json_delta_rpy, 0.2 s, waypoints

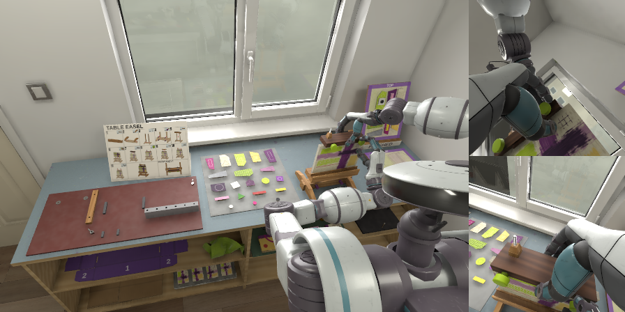R 797 -193 323, -5 34 -94, 99 14 0, 54, tips 20 15 153, 29 88 154, 6 89 154. L 746 -270 305, 98 16 -8, -11 16 -98, 40, tips 21 -29 153, 34 -88 155, 8 -91 155. Base. Camera -179 419 1112, 74 -8 -67, -9 -100 2

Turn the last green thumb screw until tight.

{"right": {"position": {"x": 0.3, "y": 0.9, "z": -0.5}, "rotation": {"roll": 0.0, "pitch": 0.2, "yaw": -0.1}, "grip": 0.33, "thumb": {"thumb_x": 5.3, "thumb_y": 34.9, "thumb_z": -5.9}, "index": {"index_x": 0.4, "index_y": -21.0, "index_z": -4.9}, "middle": {"middle_x": 1.0, "middle_y": -12.5, "middle_z": -3.6}}, "left": {"position": {"x": 3.0, "y": -18.8, "z": 4.9}, "rotation": {"roll": 0.3, "pitch": 0.5, "yaw": -0.2}, "grip": 0.30, "thumb": {"thumb_x": 0.1, "thumb_y": 0.2, "thumb_z": 0.0}, "index": {"index_x": -0.1, "index_y": 3.6, "index_z": -0.6}, "middle": {"middle_x": 0.6, "middle_y": 4.6, "middle_z": -0.8}}, "base": {"forward": 0.0, "left": 0.1, "turn_left": 0.0}}
